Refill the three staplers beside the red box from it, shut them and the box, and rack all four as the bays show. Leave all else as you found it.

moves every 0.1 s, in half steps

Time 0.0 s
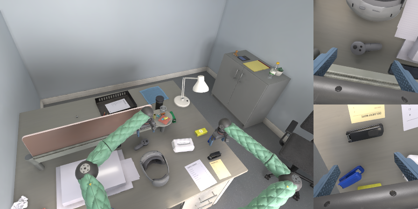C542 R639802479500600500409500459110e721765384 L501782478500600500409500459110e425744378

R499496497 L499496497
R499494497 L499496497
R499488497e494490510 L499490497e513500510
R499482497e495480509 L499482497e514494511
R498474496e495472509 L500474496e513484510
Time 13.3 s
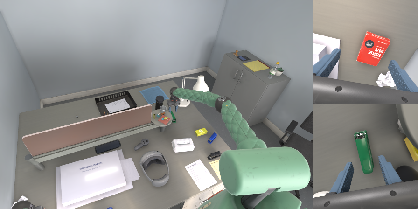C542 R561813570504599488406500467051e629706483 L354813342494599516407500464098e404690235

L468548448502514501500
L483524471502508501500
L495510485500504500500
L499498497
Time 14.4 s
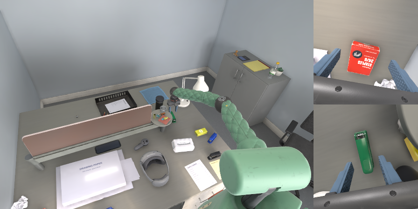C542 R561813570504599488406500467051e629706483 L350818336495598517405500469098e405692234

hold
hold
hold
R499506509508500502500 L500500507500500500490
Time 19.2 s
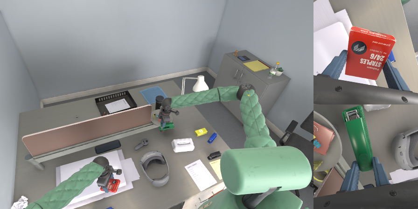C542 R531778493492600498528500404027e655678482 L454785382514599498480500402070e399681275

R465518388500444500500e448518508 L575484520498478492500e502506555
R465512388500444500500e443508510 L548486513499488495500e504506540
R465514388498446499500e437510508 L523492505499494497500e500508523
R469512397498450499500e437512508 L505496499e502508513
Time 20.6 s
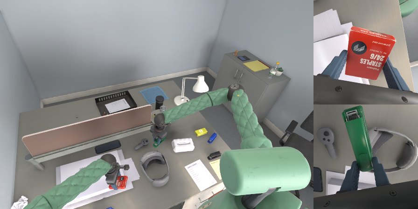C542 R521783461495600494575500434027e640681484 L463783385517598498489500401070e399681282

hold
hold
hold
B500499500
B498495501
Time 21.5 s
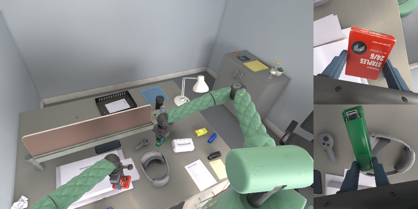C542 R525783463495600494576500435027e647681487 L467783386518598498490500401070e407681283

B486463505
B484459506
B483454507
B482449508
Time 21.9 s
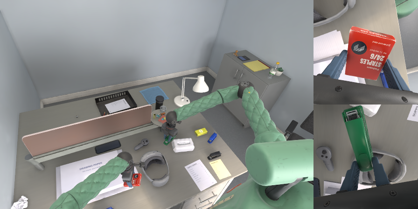C542 R540783467495600493577500436027e661681494 L483783389517598498491500400070e425681285

B479445508
B478442508
B478441509
B477438509
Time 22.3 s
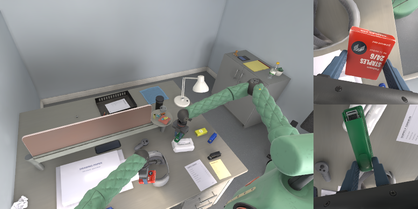C542 R563783475495600493579500438027e681681504 L508783396517598499494500400070e450681289

B476436509
B477437509
B477437509
B477438509
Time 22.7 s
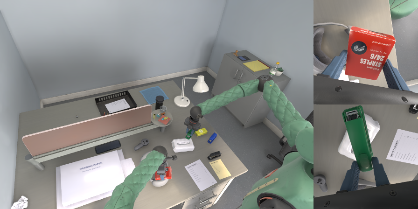C542 R586783484495600493580500440027e702681516 L533783403518598499497500400070e479681295

B477440509
B478442508
B480445508
B482450508
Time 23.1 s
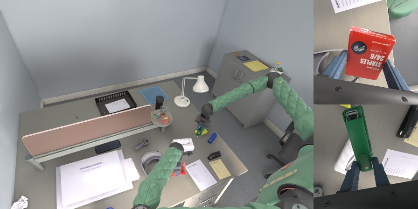C542 R607783492495600493582500442027e722681527 L557783410517598500500500400070e504681300

B483455507
B484458506
B487465505
B488469504
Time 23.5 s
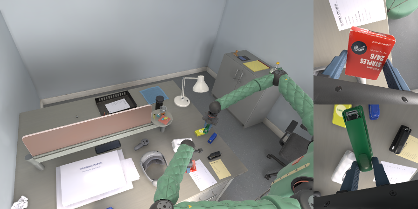C542 R621783499496600493583500444027e736681536 L573783415517598500502500400070e522681305

B491476504
B493482503
B496490501
B498495501
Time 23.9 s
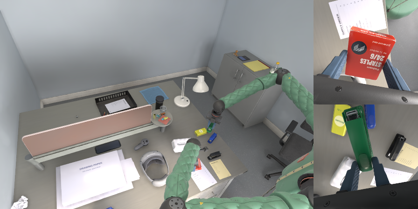C542 R628783501496600493583500445027e742681539 L580783418517598500502500400070e531681307

B499496503
B497491508
B494484515
B491477521
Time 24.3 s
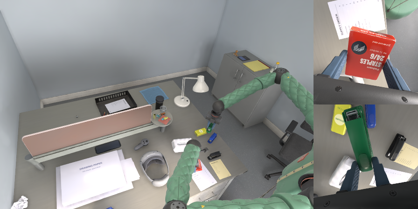C542 R627784500496600493585499447027e742681542 L581784416518598501505500400070e536681304

B489470526
B487464530
B485459535
B484454539
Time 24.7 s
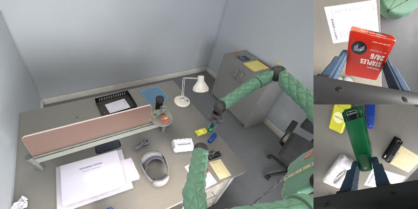C542 R629783499497600492589500455027e739681551 L591783411517598502514500401070e555681295

B483449543
B481444548
B480443549
B479439551
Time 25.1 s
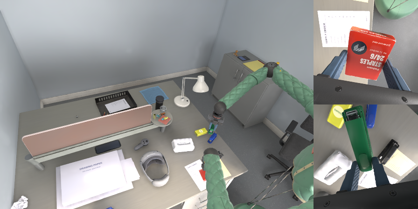C542 R630783497498600492595499468027e732681563 L605783404517598505528500404070e586681284

B479439551
B479438552
B479436554
B479438553
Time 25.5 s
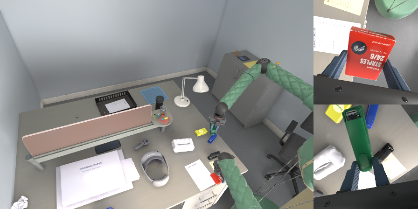C542 R633783495499600492599500483027e722681576 L623783399516598507543500410070e623681278

B480441550
B481444547
B482446546
B483451542
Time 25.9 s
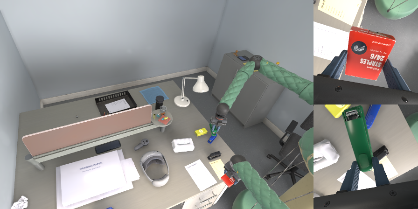C542 R635783494500600492600500497027e712681587 L639783397515598509555500417070e656681277

B484454539
B486461533
B488467528
B490473523
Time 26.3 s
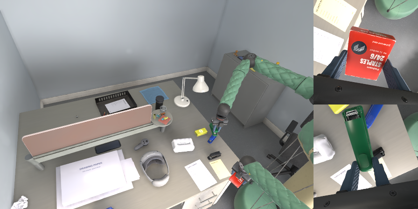C542 R637783493501600492600500508027e703681594 L651783397514598511564500423070e681681280

B493480517
B495486512
B497494506
hold
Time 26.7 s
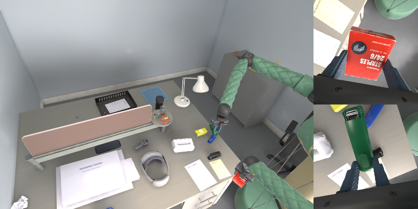C542 R637783492501600492599500512027e700681595 L655783398513598511567500425070e690681281

hold
hold
hold
hold
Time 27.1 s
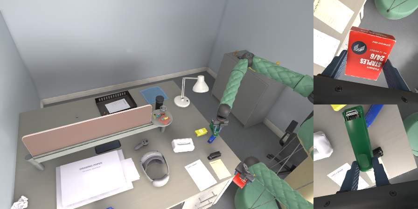C542 R637783492501600492599500512027e700681596 L655783397513598512567500425070e690681281

L500508512499500502500
L494522525497500505500
L489544545492502509500
L483564562490504513500
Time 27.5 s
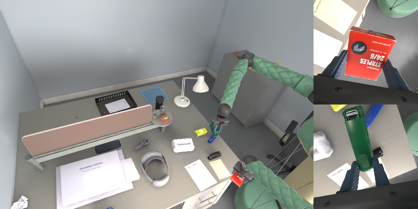C542 R638783492501600492599500512027e700681596 L654789402510599509566500425070e684684287

L480576572489504514500e423534600
L479580576488502516500
L478578578488502516500
L481578577488504516500
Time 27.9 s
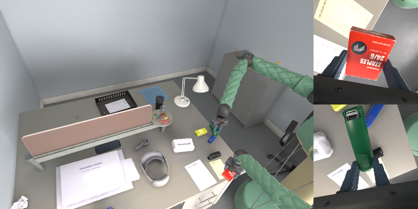C542 R637784492502600492599499512027e700681596 L649804416501600501565500424070e669692309

L479580576488504516500e445554621
L480576572488502516500e455552616
L482570564489502514500e466554606
L488560547494502510500e480548579
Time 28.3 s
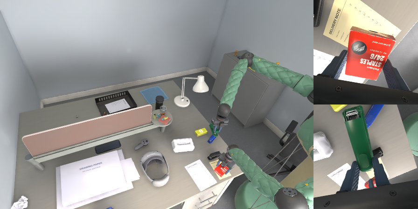C542 R638783492501600492599500512027e700681596 L644822433490599491563500422070e659702332

L492544525496502507500
L498532508
L502518501
L501508498
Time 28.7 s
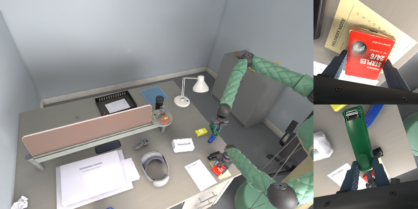C542 R638783492501600492599500512027e700681596 L643832438486598488562500422070e658708339

L501502498
hold
L503498499
hold
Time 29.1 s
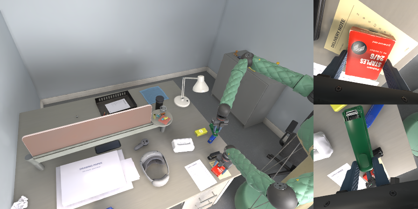C542 R638783492501600492599500512027e700681596 L643832438486598489562500422070e658708339

hold
hold
R503496495 L502496497
hold
R502496497 L502496497
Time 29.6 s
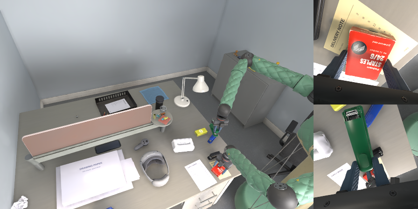C542 R638783492501600492599500512027e700681595 L643832438486598489562500422070e658708339

hold
hold
L501498498502500501520
hold
L502498497500500500500
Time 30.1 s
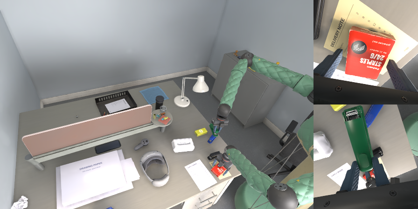C542 R638783492501600492599500512027e700681595 L643832438486598489562500422090e659708338

hold
L503496499
L503486499
R500496496 L501476498
R495500485 L491464492505494496500e501484487
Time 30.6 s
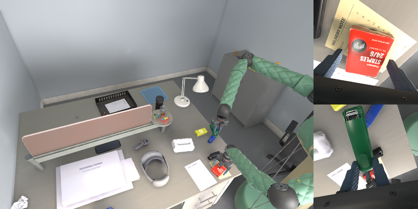C542 R637783492501600492599500512027e700681595 L643830438486598489562500422090e658707338

R483508471500498500500 L478458482511484493500e508484463
R465520446500496500500 L453466466523468486500e522502436
R450530425500496500500 L430484453532456478468e535524419
R439536412500496500500 L412494444539448474500e543540418
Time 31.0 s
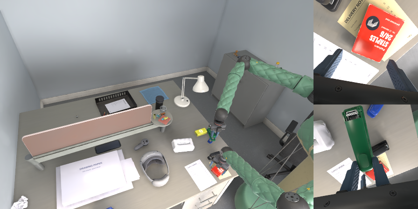C542 R632787483502600491599499514027e690684585 L635824433495600499575503434090e663706324

R437538410499494502500 L409498442542446474500e546548425
R437538408499494502500 L403496444547444477500e549556431
R439538412499494502500 L402494445548444482500
R437536410499494502500 L399494446550442491500
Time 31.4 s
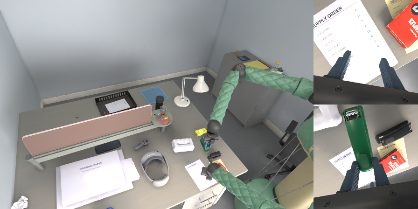C542 R617796464503600491598499518027e676691565 L614823422507594532595503470058e674715307

R439538412499496502500e448548389 L399494446550444498500
R437538410499496502500e452550382 L399492446548446501500
R436538412499494502500e459556379 L403492448546448502500
R435538414499494502500e465556376 L430494462534460502500
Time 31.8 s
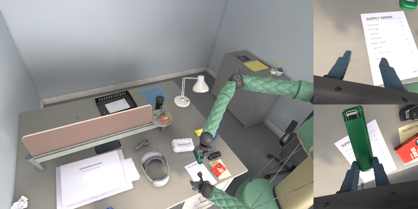C542 R601807441503599490597499523027e667700543 L589822408487574566599502517058e686729297

R435538414499494502500e471558370 L456496476522474502500
R436538412499494502500e478562363 L481496493511488502500
R440536417498496503500e485562362 L496496502
R447534426498496503500e493562365
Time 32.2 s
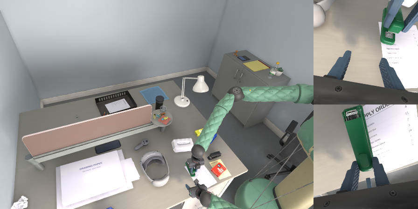C542 R587816422504599489596499527027e662710517 L583822404479567571596500529058e689734296

R457534444501496503500e504558378
R476532467e506552405
R489528487e510542438
R497520501499500502500e509534459
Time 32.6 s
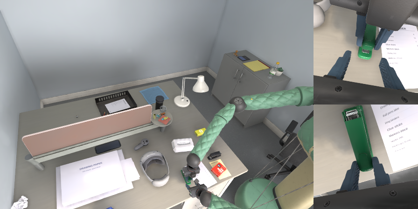C542 R581824412504599490596499528027e662718501 L583822404479567571596500529058e689734296

R500508504
hold
R503500502
hold
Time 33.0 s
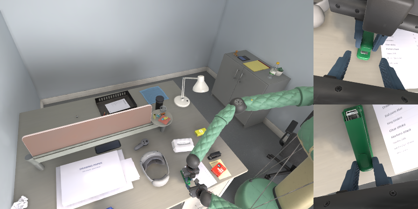C542 R580825413503599490596500529027e662719501 L583822404479567571596500529058e689734296

hold
hold
hold
L502496504
L503494507
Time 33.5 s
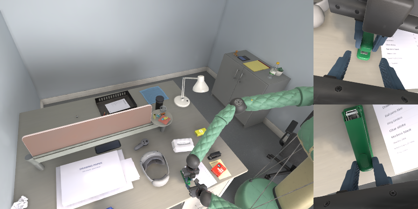C542 R580825412503599490596500529027e662719500 L583822405479567571596500529058e689734296

L503494507
hold
hold
R502498504498500499510
hold
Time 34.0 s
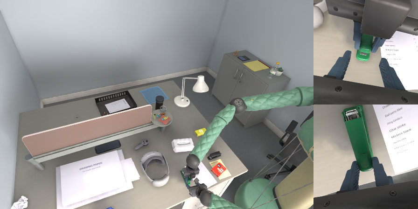C542 R580825413503599490596500529027e662719500 L583822405479567571596500528058e689734296

hold
R504496500499500502500
hold
hold
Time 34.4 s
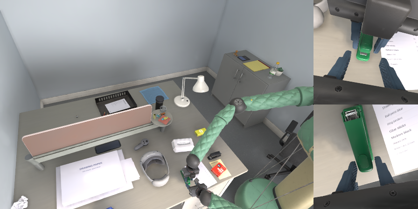C542 R580826413503599489596500529037e663719501 L583822405479567571596500528058e689734296

hold
L501496503
hold
R502496501494500499500
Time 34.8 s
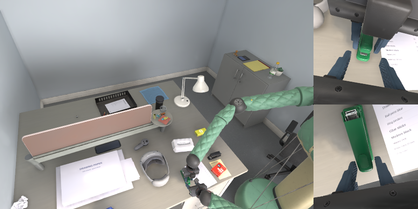C542 R580826412503599489596500529037e663719501 L583822405479567571596500529058e689734297

R502496501486500496500
R503498502473500491500 L502500504
R503498502462498489500 L499506509
R502498504464498490500 L497516517
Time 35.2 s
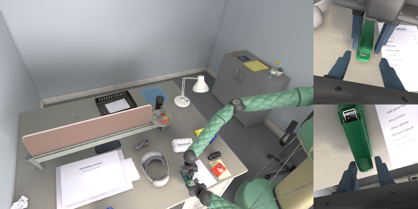C542 R580826413510594468596500529037e665726507 L582823406479567571596500528058e688735297

R502496504474500493481 L495526523
R503496499486500496500 L494530525
L492530525500498500500
L493524519
